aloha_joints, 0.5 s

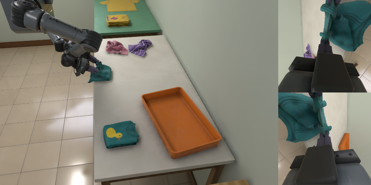R joints 70 11 -138 120 -41 -98 88, 324 -61 83, 81 16 -56, 56 0 83, 5. L joints -19 24 -60 119 52 -29 -86, 325 59 83, 81 -17 -56, -56 0 -83, 5. Torso joints 488. Base. Camera 477 -1368 933, 9 77 -63, 99 -11 0
[-0.327, 0.422, -1.041, 2.071, 0.905, -0.512, -1.498, 0.05, 1.222, 0.186, -2.412, 2.091, -0.717, -1.703, 1.532, 0.06, 0.488, 0.000, 0.000, 0.000]

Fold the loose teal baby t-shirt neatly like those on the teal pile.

[-0.356, 0.436, -1.080, 1.964, 0.915, -0.297, -1.430, 0.03, 1.130, 0.095, -2.504, 1.985, -0.694, -1.853, 1.593, 0.04, 0.488, 0.000, 0.000, 0.000]
